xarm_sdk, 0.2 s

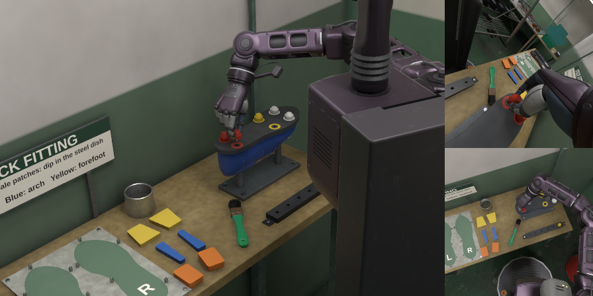R 471 81 182, 0 0 -100, -65 76 0, 9, tips 13 24 104, 13 54 105, 5 38 53, -9 35 48, -18 34 44. Base. Camera -838 569 959, 82 -28 -50, -35 -93 -5
arm.set_servo_cartesian([470.8, 81.0, 181.7, 179.9, 0.1, -139.5])
arm.set_gripper_position(92)
arm.move_thumb(12.5, 24.3, 103.9)
arm.move_index(12.7, 53.7, 104.7)
arm.move_middle(5.3, 37.6, 52.6)
arm.move_ring(-8.7, 34.8, 47.6)
arm.move_little(-18.0, 33.9, 43.5)
base.move(0.0, 0.0, 0.0)

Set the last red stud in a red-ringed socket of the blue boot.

arm.set_servo_cartesian([470.1, 81.4, 172.8, 179.9, 0.1, -133.9])
arm.set_gripper_position(0)
arm.move_thumb(13.6, 37.3, 100.1)
arm.move_index(14.7, 41.5, 100.8)
arm.move_middle(5.3, 37.7, 52.5)
arm.move_ring(-8.9, 34.9, 47.3)
arm.move_little(-17.6, 33.4, 43.8)
